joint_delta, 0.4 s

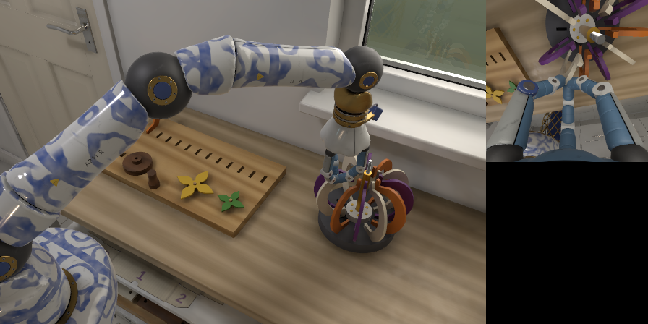R joints 24 55 -29 51 26 80 91, 562 -347 176, 1 4 -100, -73 -68 -3, 1, tips 0 -11 146, 5 5 145, -5 5 144. Torso joints 572. Base. Camera -83 -531 816, 62 39 -68, 52 -86 -2

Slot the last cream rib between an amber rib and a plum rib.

R493495497527503481514513t500521488i479486483m520486484 B500500500
